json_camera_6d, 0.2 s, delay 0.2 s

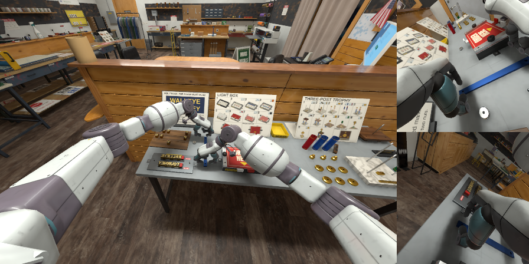R 44 182 783, 0 74 67, -100 -3 3, 17, tips 24 32 133, 26 84 135, 9 54 93. L 36 28 931, 0 75 66, -100 1 -1, 17, tips 24 -32 133, 26 -84 135, 9 -55 93. Base. Head 7 42. Camera 688, 0 -74 -67
{"right": {"position": [0.044, 0.182, 0.783], "rotation": [-0.047, 0.670, -0.741, -0.999, -0.034, 0.033], "gripper": 0.017, "thumb": [0.024, 0.032, 0.133], "index": [0.026, 0.084, 0.135], "middle": [0.009, 0.054, 0.093]}, "left": {"position": [0.036, 0.028, 0.931], "rotation": [0.015, 0.661, -0.750, -1.000, 0.012, -0.010], "gripper": 0.017, "thumb": [0.024, -0.032, 0.133], "index": [0.026, -0.084, 0.135], "middle": [0.009, -0.055, 0.093]}, "base": [0.000, 0.000, 0.000], "head": [0.123, 0.733]}

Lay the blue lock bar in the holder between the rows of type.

{"right": {"position": [0.044, 0.184, 0.786], "rotation": [-0.041, 0.671, -0.741, -0.999, -0.024, 0.034], "gripper": 0.017, "thumb": [0.024, 0.032, 0.133], "index": [0.026, 0.084, 0.135], "middle": [0.008, 0.054, 0.093]}, "left": {"position": [0.050, 0.037, 0.947], "rotation": [-0.029, 0.667, -0.744, -1.000, -0.018, 0.023], "gripper": 0.017, "thumb": [0.024, -0.032, 0.133], "index": [0.025, -0.083, 0.135], "middle": [0.009, -0.055, 0.093]}, "base": [0.000, 0.000, 0.000], "head": [0.122, 0.733]}
